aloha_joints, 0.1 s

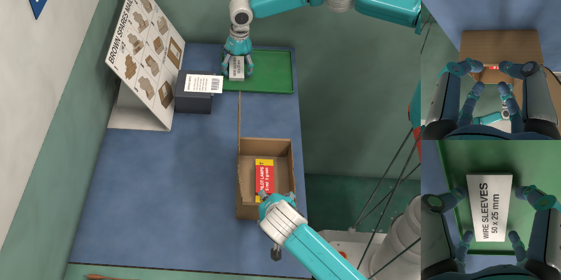R joints 80 52 -95 45 109 -71 -131, 600 -436 802, 1 1 -100, -73 68 0, 88, tips 0 -51 123, 51 0 123, 0 51 123, -50 0 123. L joints 67 59 -64 95 114 -58 -97, 493 153 884, -1 -64 -77, 71 53 -46, 34, tips 0 24 123, 24 0 123, 0 -23 123, -23 0 123. Torso joints 381. Base. Camera 603 736 1821, 5 -64 -77, -100 -7 0
[1.165, 1.034, -1.117, 1.654, 1.985, -1.021, -1.693, 0.27, 0.000, 0.024, 0.123, 0.024, 0.000, 0.123, 0.000, -0.023, 0.123, -0.023, 0.000, 0.123, 1.397, 0.903, -1.655, 0.779, 1.906, -1.242, -2.286, 0.70, 0.000, -0.051, 0.123, 0.051, 0.000, 0.123, 0.000, 0.051, 0.123, -0.050, 0.000, 0.123, 0.381, 0.000, 0.000, 0.000]

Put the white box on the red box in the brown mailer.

[1.165, 1.034, -1.117, 1.655, 1.985, -1.021, -1.693, 0.27, 0.000, 0.024, 0.123, 0.024, 0.000, 0.123, 0.000, -0.023, 0.123, -0.024, 0.000, 0.123, 1.389, 0.895, -1.652, 0.767, 1.905, -1.237, -2.292, 0.68, 0.000, -0.048, 0.123, 0.049, 0.000, 0.123, 0.000, 0.049, 0.123, -0.049, 0.000, 0.123, 0.381, 0.000, 0.000, 0.000]
